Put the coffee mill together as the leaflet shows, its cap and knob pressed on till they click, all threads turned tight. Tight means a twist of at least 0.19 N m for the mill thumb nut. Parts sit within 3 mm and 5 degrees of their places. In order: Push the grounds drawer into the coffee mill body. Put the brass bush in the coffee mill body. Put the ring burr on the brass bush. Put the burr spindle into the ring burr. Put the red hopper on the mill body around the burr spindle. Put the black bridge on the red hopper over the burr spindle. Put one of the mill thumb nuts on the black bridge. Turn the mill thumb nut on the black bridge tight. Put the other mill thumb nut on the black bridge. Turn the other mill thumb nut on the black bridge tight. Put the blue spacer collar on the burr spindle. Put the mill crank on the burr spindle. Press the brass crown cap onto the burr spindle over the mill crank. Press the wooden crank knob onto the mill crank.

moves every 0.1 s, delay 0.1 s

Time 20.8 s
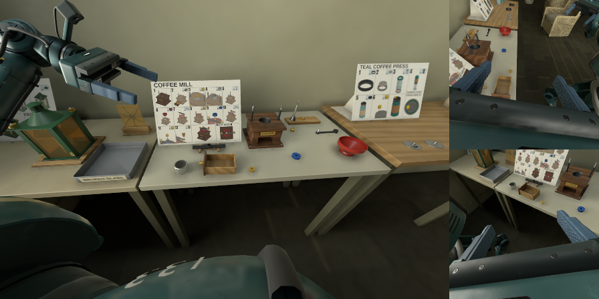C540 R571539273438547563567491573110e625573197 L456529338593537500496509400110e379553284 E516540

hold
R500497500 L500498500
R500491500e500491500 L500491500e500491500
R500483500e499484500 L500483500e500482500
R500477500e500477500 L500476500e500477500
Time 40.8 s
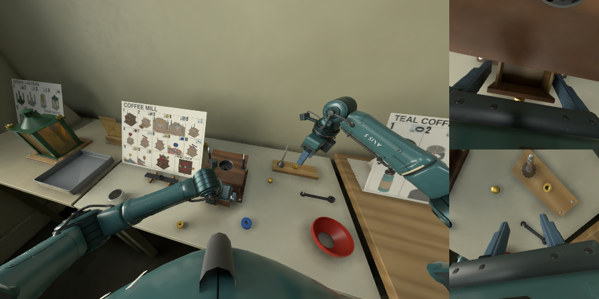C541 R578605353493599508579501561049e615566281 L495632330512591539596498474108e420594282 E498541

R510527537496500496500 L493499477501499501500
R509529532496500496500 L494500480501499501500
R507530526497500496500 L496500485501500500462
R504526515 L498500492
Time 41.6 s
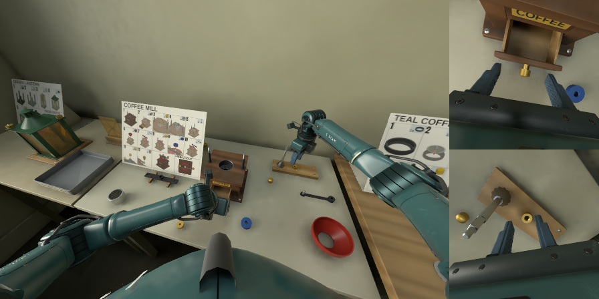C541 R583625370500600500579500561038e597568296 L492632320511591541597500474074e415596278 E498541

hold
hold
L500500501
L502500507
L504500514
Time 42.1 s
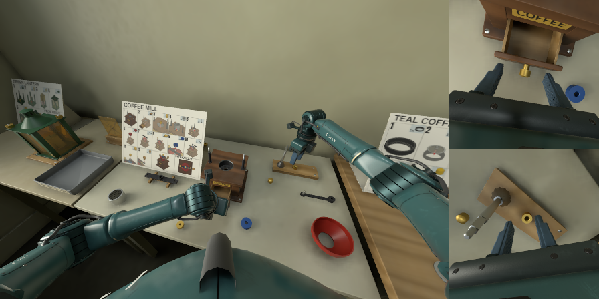C541 R583625370500600500579500561038e597569296 L492632320511591541597500474070e415596278 E498541

L505500518
L505500519
L505500517
L504499515
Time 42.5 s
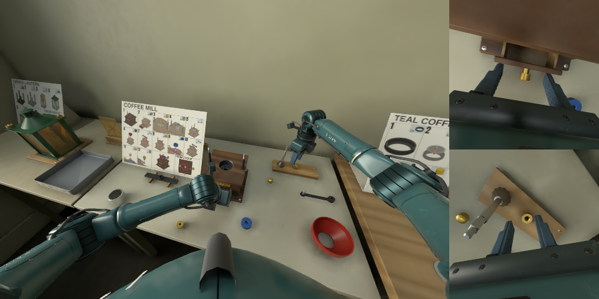C541 R583625370500600500579500561038e597569296 L494632329511591541597499474070e418595281 E498541

L503500511
L502500508
L501500505
hold
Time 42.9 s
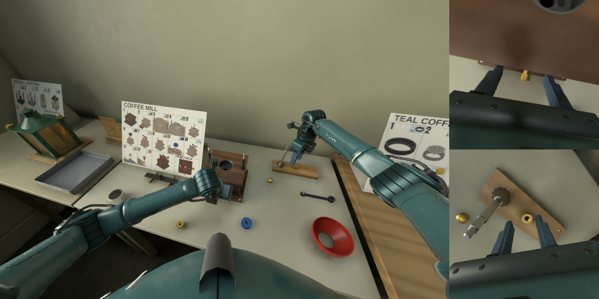C541 R583625370500600500579500561038e597569296 L495632332511591540597499474070e420594283 E498541

hold
R504507498 L498494492
R508513496 L494489483
R506516496 L486488479499500501500
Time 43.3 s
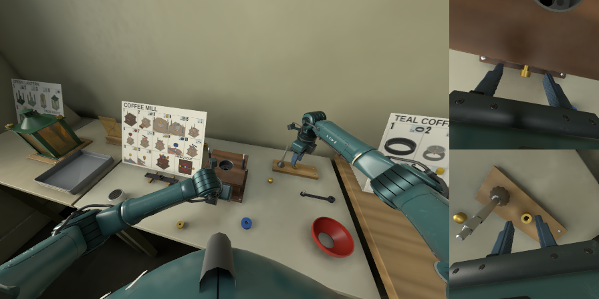C541 R584627369500600500579500561038e597569296 L494630330511591541597499474070e419594282 E498541

R503516498 L475487481498500501500
R500515500 L462491491496500501500
R500511500500500500462 L451495499493500502500
R500506500 L445497504493500502500
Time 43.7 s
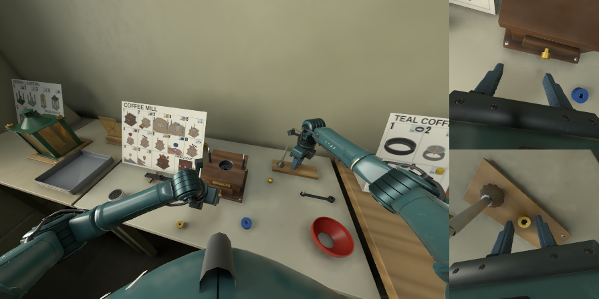C541 R585633368500600500579500561038e597571295 L481625324510592537597500474070e409592279 E498541

R500502500 L445496504493500502500
L445496504493500502500
L445496505493500502500
L445496504493500503500
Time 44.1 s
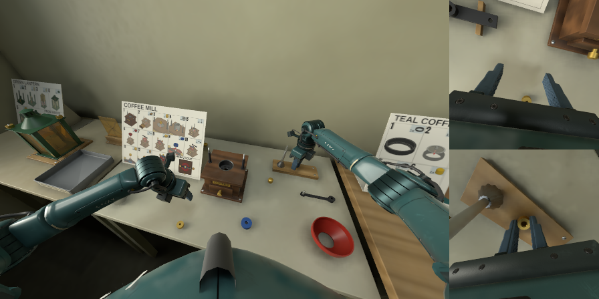C541 R585634369500600500579500561020e597572295 L453623326507596526597499474070e389581269 E498541

L445496504493500503500
L445496504493500502500
L445495505494500502500
L446495505494500502500
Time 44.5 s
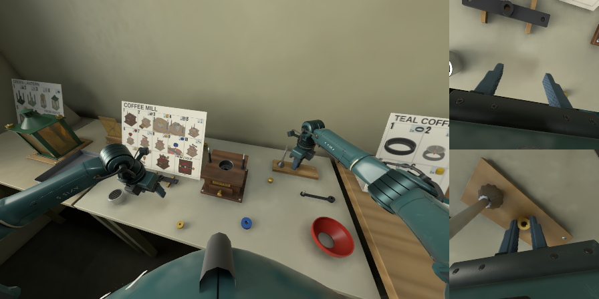C541 R585634368500600500579500561020e597572295 L429621327504599516597500474070e379571261 E498541

L446496504493499502500
L444495504493499502500
L446496504493500503500
L449500504494500503500
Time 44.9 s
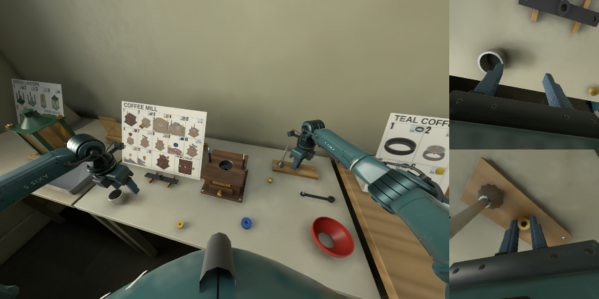C541 R585634368500600500579500561020e597572295 L405619329502600505597500475070e374565257 E498541

L455506504495500502500
L473514502497500501500
L490518500
L499513500
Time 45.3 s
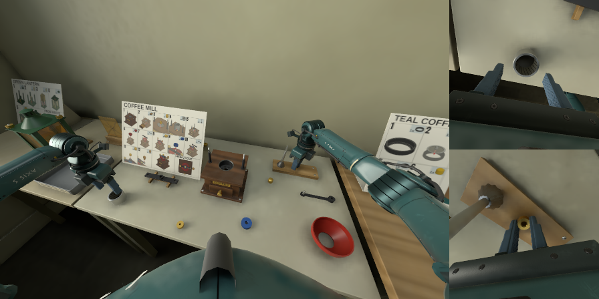C541 R585634368500600500579500561020e597572295 L392623330501600500597499475070e374564257 E498541

hold
hold
hold
R500490500
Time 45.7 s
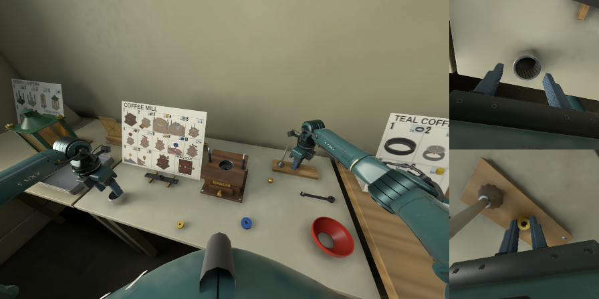C541 R585634368500600500579500561020e597572295 L392625330500600500597500475070e374565257 E498541

R499479499
R493472496
R486469493
R476468488
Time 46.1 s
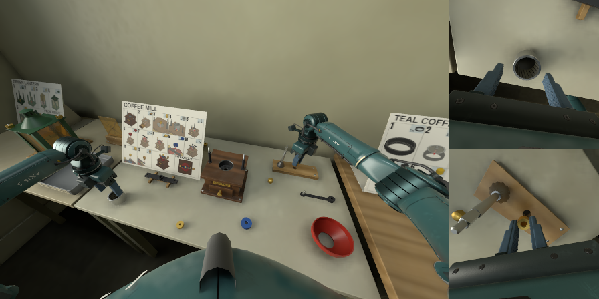C541 R583625367500600500579499561020e599570294 L392625330500600500597500475070e374565257 E498541

R467469483
R463470482
R464469482
R463468481
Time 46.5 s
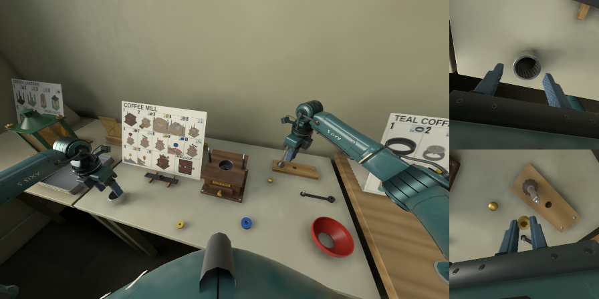C541 R567609359501600500579499561020e601567294 L392625330500600500597500475070e374565257 E498541

R463469481e497485508
R463469482e499474510
R463469482e498469511
R462469481e494469512
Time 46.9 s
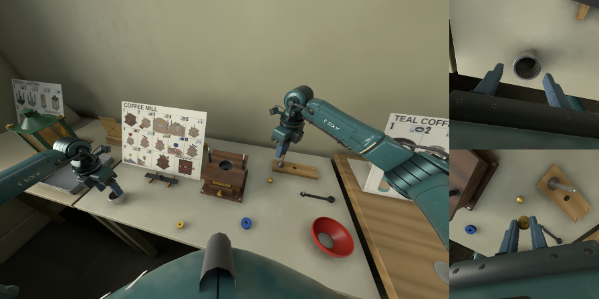C541 R552597352501600500579499562020e600561297 L392625330500600500597500475070e374565257 E498541

R463469482e491467512
R463470482e488464512
R462471483e486461512
R458479487e478469512
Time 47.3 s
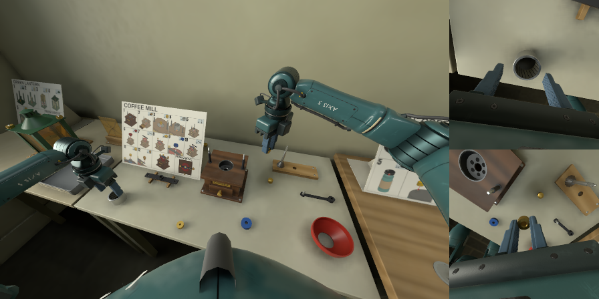C541 R533582343501600500579499562020e595542303 L392625330500600500597500475070e374565257 E498541

R454490492e470485514
R456508502
R461524512
R467534517
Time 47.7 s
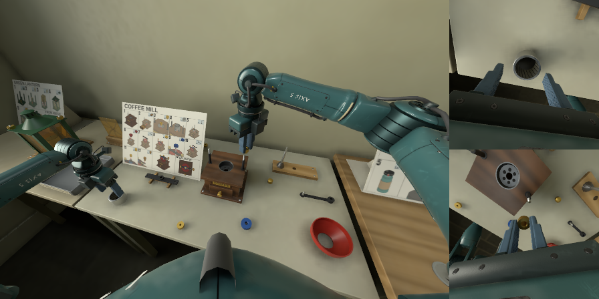C541 R516583343501600499579500561020e584539308 L392626330500600500597500475070e375565257 E498541

R472539519
R476540518
R481538514
R490531508
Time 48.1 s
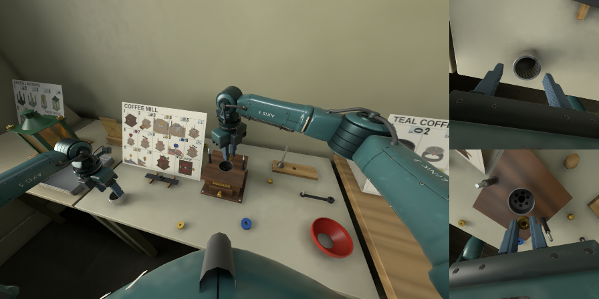C541 R504600350501600499579500561020e569546312 L392626330500600500597500475070e375565257 E498541

R497523504
R500512502
R501505500501500500500
hold
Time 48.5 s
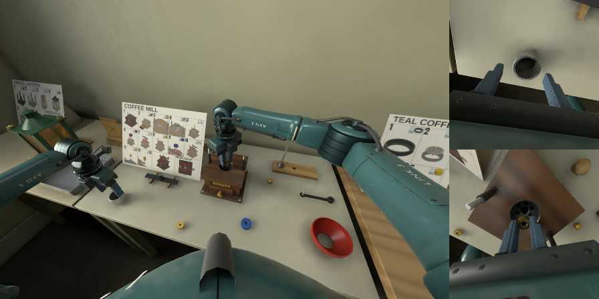C541 R502608351500600500579500561020e565551311 L392626330500600500597500475070e374565257 E498541

hold
R500501502499501500500 L502508499
R500502504 L504515498
R500502502499500500500 L503517499
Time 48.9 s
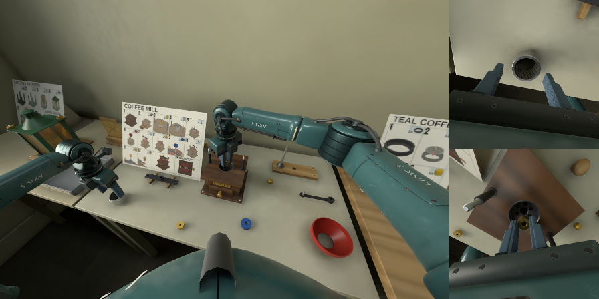C541 R503609352500600500580500561020e566551312 L393628330500600500597500475070e375566257 E498541

R500502500 L501513500
R500506500 L500507500
R500510500 L500502500
R500510500
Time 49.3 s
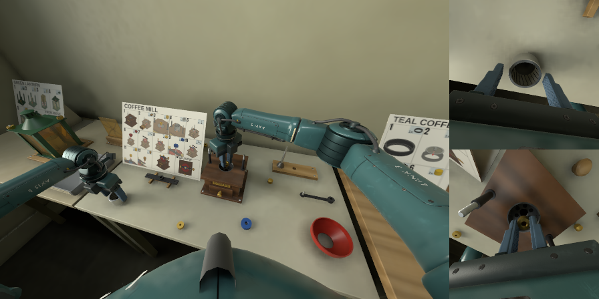C541 R503612352501600499579500561020e565553311 L393633330500600500597500475070e375568257 E498541

R500508500
R500508500
R500509500
R500509500
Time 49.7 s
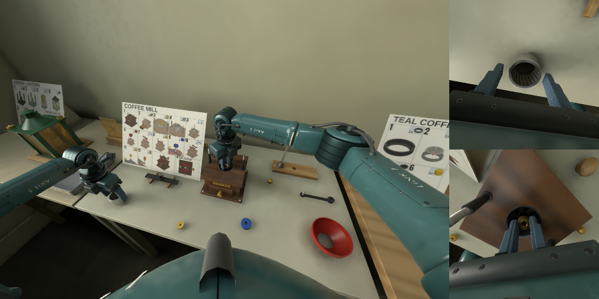C541 R503615352500600499579500561020e565554311 L393633330500600500597500475070e375568257 E498541

R500508500
R500508500
R500508500
hold
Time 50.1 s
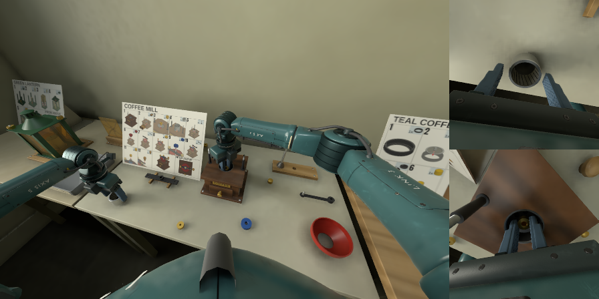C541 R503619352500600499579500561020e564556311 L393633330500600500597500475070e375568257 E498541

R500501500
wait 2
R500501500500500500510 L500500500500500500460
R500501500500500500505 L500500500500500500460
L500500500500500500460
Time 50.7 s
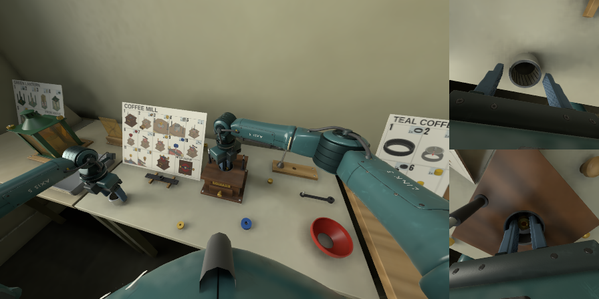C541 R503619352501600499579500561021e564557311 L393633330500600500597500475068e375568257 E498541

L500500500500500500460
R500500500 L500500500500500500490
L500500500500500500490
R500494500 L500495500500500500490
